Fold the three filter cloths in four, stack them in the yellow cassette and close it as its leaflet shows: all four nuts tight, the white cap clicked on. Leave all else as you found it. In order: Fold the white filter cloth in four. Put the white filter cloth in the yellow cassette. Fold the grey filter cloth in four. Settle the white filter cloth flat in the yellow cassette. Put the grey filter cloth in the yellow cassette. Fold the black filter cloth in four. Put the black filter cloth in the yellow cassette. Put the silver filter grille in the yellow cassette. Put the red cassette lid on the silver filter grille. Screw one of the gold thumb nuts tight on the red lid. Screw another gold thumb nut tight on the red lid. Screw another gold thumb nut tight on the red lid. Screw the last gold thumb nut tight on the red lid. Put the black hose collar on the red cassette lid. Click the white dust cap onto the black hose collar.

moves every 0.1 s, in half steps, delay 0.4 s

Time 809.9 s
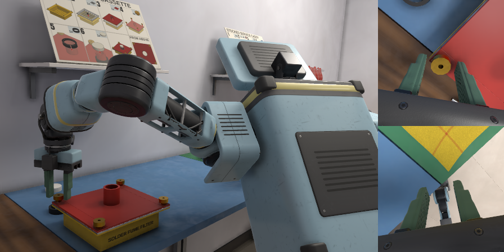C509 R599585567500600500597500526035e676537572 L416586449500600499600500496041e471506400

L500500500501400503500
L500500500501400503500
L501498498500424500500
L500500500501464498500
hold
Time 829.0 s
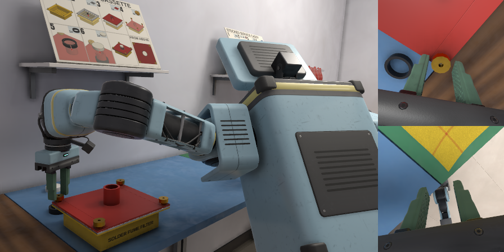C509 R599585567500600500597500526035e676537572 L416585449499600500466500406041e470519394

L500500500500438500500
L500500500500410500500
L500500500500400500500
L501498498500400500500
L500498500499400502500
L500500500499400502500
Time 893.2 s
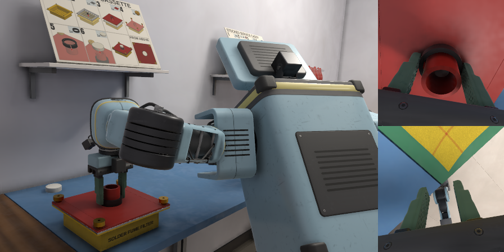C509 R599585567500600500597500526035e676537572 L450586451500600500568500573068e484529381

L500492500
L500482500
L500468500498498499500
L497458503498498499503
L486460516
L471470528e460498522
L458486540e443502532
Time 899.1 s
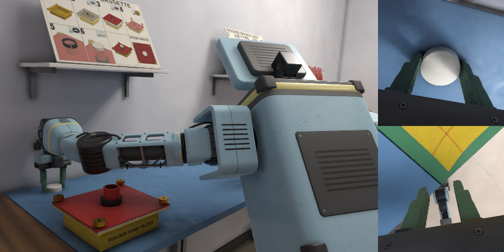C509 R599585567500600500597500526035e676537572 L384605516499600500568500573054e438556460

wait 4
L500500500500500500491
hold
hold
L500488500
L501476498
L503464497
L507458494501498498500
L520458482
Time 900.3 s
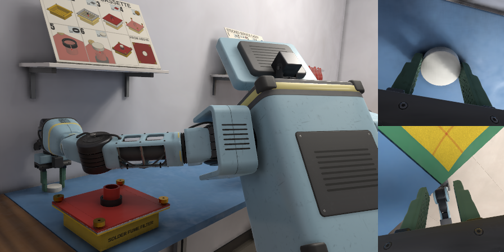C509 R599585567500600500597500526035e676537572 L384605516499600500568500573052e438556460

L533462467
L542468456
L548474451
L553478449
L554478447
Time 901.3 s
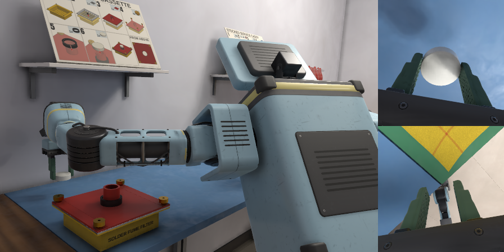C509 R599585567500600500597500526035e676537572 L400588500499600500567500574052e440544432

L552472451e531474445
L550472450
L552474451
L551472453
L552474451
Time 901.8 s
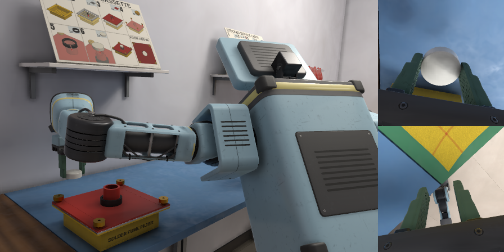C509 R599585567500600500597500526035e676537572 L414581486500600500567500574052e448535415

L552476451
L552480451
L553486449e550492452
L555490448e554498452
L555492448e558498453
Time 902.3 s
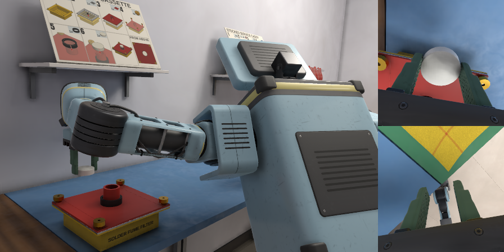C509 R599585567500600500597500526035e676537572 L427574473500600500567500574052e459528400

L555494448e561498456
L548494456e554502462
L539494463
L529496472
L520496482
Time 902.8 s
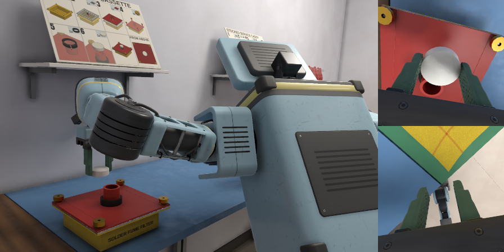C509 R599585567500600500597500526035e676537572 L442571459500600500567500574052e475527387

L510498491
hold
hold
hold
hold
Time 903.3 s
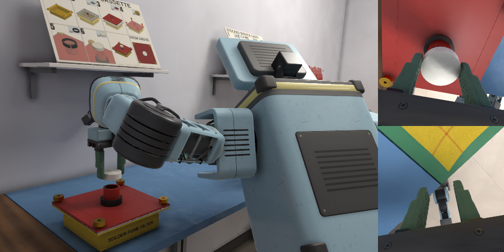C509 R600585567500600500597500526035e676537572 L450569451500600500567500574052e483527382

L500502500
L500506500
L498510499
L498510499498502499500
L500510500
L500512500
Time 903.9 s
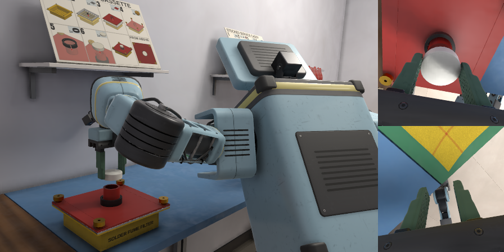C509 R599585567500600500597500526035e676537572 L450570451500600500567500574052e483527382

L501512498
L501510498
L500508500
L499506502
L500504500
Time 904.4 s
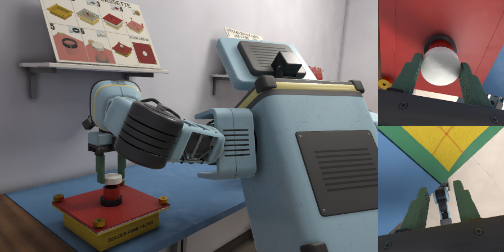C509 R599585567500600500597500526035e676537572 L450573451500600499568500573052e483528382

hold
hold
L500500500
hold
hold
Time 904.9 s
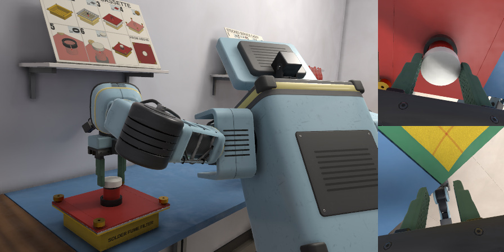C509 R599585567500600500597500526035e676537572 L450574451500600499568500573052e484528381

L500502500
L499502502502498501500
L499502502
L500504500
hold
L500504500
L500504500
L500504500
L500504500
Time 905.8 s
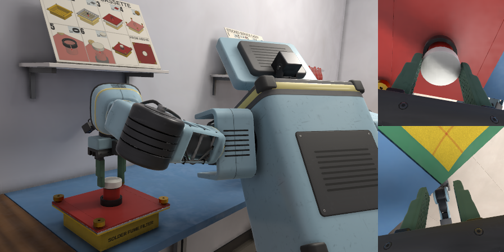C509 R599585567500600500597500526035e676537572 L450575451500600500567500574052e484528381

L500506500
hold
L500504500
L500504500
L500504500
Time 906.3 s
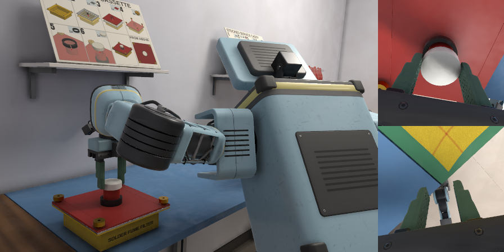C509 R599585567500600500597500526035e676537572 L450576451500600500567500574052e484528381

L500504500
L500504500
L500504500
L500504500
L500504500
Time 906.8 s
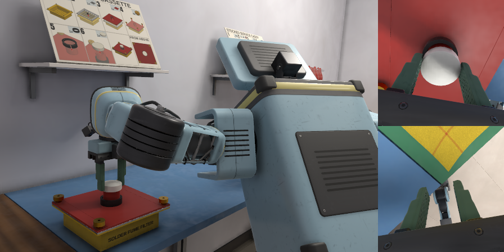C509 R599585567500600500597500526035e676537572 L450578451500600500567500574052e484528381

L500504500
L500500500
hold
hold
hold
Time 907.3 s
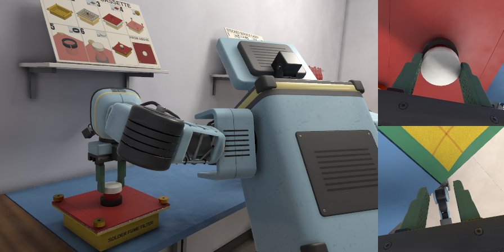C509 R599585567500600500597500526035e676537572 L450579451500600500567500574052e484528381

hold
hold
hold
L500504500
L500510500
L500514500
L500516500
L500518500
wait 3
L500518500
hold
hold
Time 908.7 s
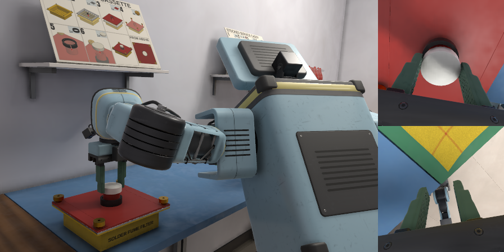C509 R600585567500600500597500526035e676537572 L450579451499600500567500574052e484528381

hold
hold
hold
L500520500
hold
hold
L498508499
L500512500
hold
L500510500
L500508500
L500506500
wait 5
L500504500
hold
L500502500
L500500500
hold
L500498500
hold
hold
hold
hold
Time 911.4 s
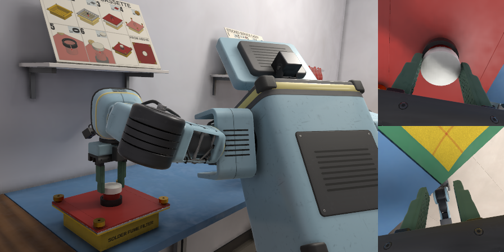C509 R599585567500600500597500526035e676537572 L450579451499600500567501574052e484528381

hold
hold
hold
hold
hold
L500498500501500498520
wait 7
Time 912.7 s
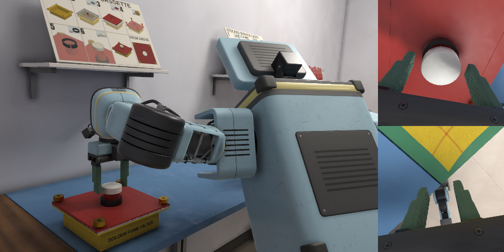C509 R599585567500600500597500526035e676537572 L450579451500600500567500574072e484528381

L500490500
L500480500500500500503
L502470501
L501462503500502500500
L504454508e492494505
L507454515500502500500e483494511
L516466532500504500500
L521482546500508500503
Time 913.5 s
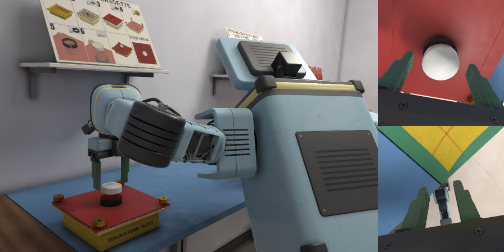C509 R599585567500600500597500526035e676537572 L450574451500600500567500574075e484526382

L527490555500508500500
L530494558500508500500
L529494560500508500500
L529494560500508500500e442498547
L529494560500508500500e439504550
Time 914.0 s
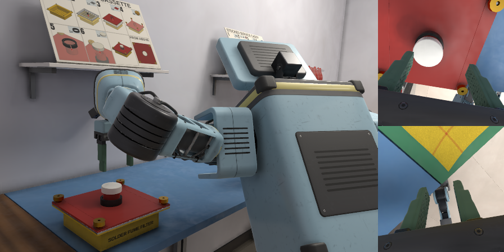C509 R600585567500600500597500526035e676537572 L454565459500600500571500571078e477523387

L527496559500508500500
L528496557500508500500
L529494560501508498500
L529494560501510498500e446508572
L527496559500510500500e448512579
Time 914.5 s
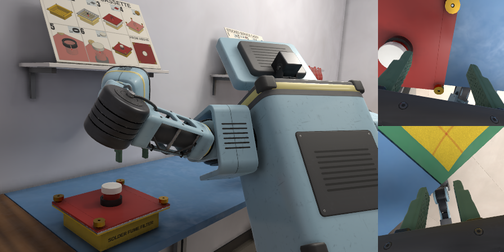C509 R599585567500600500597500526035e676537572 L462563474499600500576501565078e461522400

L523498547500510500500e453526574
L518500539502508501500e468520558
L514500533502506501500e487490536
L515500533500508500500e504450523
L520498544500510500500e520412527
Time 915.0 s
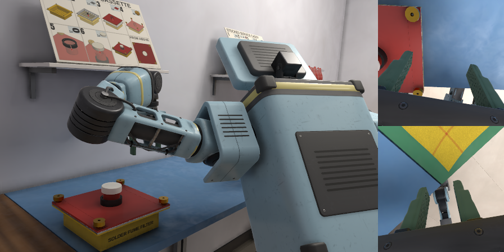C509 R600585567501600500597500526035e676537572 L470562490500600499581501559078e447526420

L525500554500514500500e523404541
L525500554500514500500
L518500545501510498500
L514502533501508498500
L509500521
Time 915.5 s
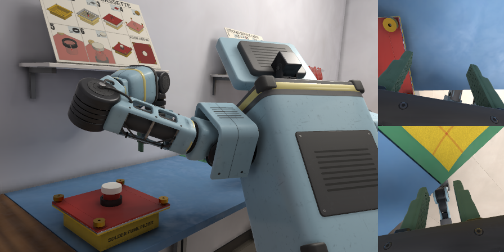C509 R599585567501600500597500526035e676537572 L474562500499600500585501553078e448511430

L505500510502502501500
hold
hold
hold
E508499
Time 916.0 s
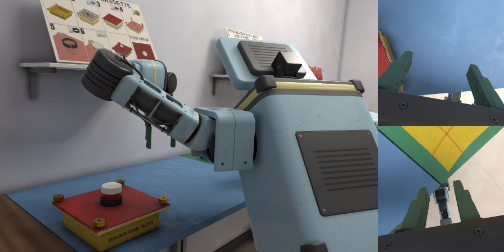C509 R599585567500600500597500526035e676537572 L479562509500600500589500546078e451502438

E529497
E560493
E593490
E622487
E642484
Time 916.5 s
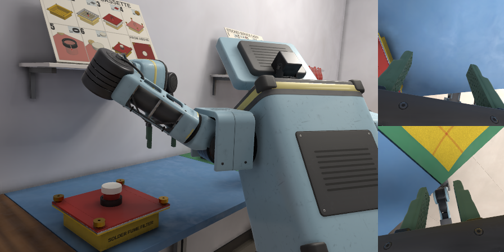C509 R599585567500600500597500526035e676537572 L479562509500600500589500546078e451502438

E652483
E649483
E636485
E613487
E581491
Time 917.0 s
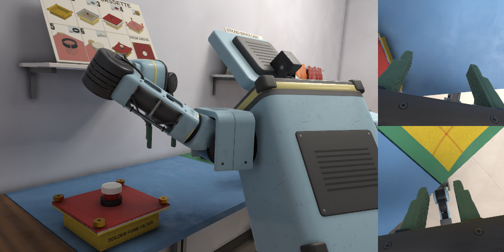C509 R599585567500600500597500526035e676537572 L479562509500600500589500546078e451502438

E546495
hold
hold
hold
hold
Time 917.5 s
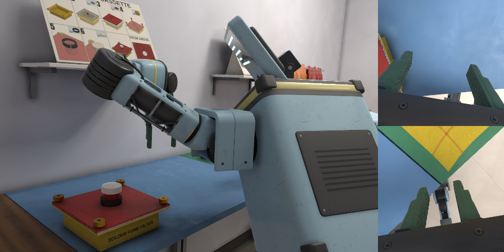C509 R599585567500600500597500526035e676537572 L479562509500600500589500546078e451502438

hold
hold
hold
hold
hold
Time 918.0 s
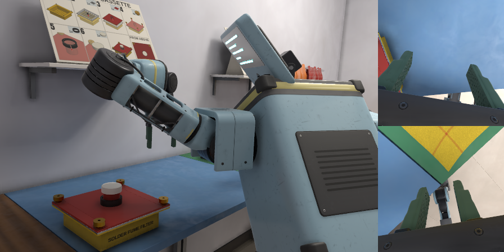C509 R599585567500600500597500526035e676537572 L479562509500600500589500546078e451502438

hold
hold
hold
hold
hold
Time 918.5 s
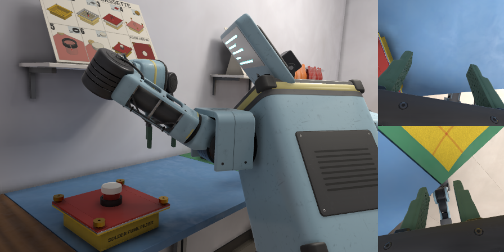C509 R599585567500600500597500526035e676537572 L479562509500600500589500546078e451502438

done
